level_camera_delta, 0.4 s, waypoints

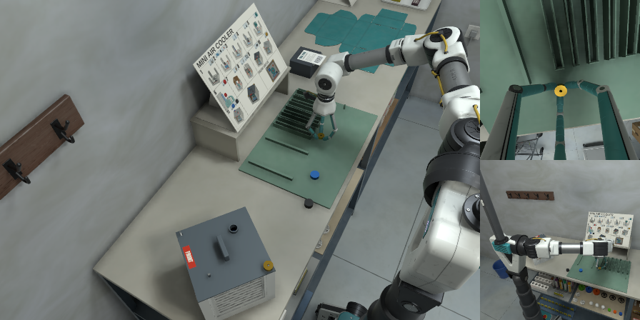R 236 1168 1049, 0 100 0, 95 0 31, 20, tips 0 -14 199, 15 9 199, -15 9 199. Base. Camera 1217, -5 78 63, 100 7 0

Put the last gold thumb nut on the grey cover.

R425466423500450500485t500513496i484490494m517490493 B500500500
